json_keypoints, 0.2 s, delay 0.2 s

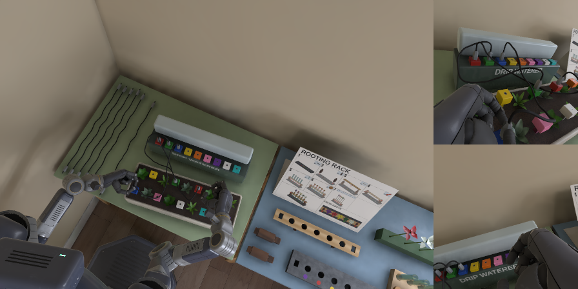R 477 -221 301, 27 73 -63, 94 -35 0, 12, tips 17 28 106, 17 66 108, 7 44 74, -10 41 66, -22 39 60. L 393 58 142, -7 -79 -61, -100 7 2, 2, tips 20 -34 107, 18 -57 108, 6 -45 62, -10 -43 55, -22 -42 51. Base. Camera 200 -272 1477, 36 7 -93, 40 -91 8
{"right": {"points": [445.3, -308.4, 377.1, 462.5, -215.7, 301.1, 492.2, -226.7, 301.1], "thumb": [17.3, 28.1, 106.4], "index": [17.4, 65.9, 107.7], "middle": [6.6, 43.8, 73.8], "ring": [-10.2, 40.5, 65.9], "little": [-21.7, 39.2, 59.8]}, "left": {"points": [401.2, 152.5, 215.2, 382.2, 58.5, 142.3, 404.1, 57.0, 141.8], "thumb": [20.1, -33.9, 107.4], "index": [18.4, -57.0, 108.2], "middle": [6.3, -44.9, 62.3], "ring": [-10.5, -43.3, 55.4], "little": [-22.0, -41.8, 50.7]}, "base": [0.0, 0.0, 0.000]}

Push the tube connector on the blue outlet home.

{"right": {"points": [445.3, -308.5, 377.1, 462.5, -215.8, 301.1, 492.3, -226.8, 301.1], "thumb": [17.4, 27.9, 106.2], "index": [17.2, 65.7, 107.6], "middle": [6.4, 43.3, 73.3], "ring": [-10.2, 40.6, 65.6], "little": [-21.5, 39.3, 59.4]}, "left": {"points": [400.9, 153.1, 205.4, 381.9, 57.9, 134.1, 401.9, 56.8, 133.1], "thumb": [21.7, -57.2, 92.5], "index": [23.4, -36.4, 93.3], "middle": [6.3, -45.3, 61.8], "ring": [-10.7, -43.6, 55.2], "little": [-21.6, -41.7, 50.7]}, "base": [-0.1, 0.0, 0.000]}
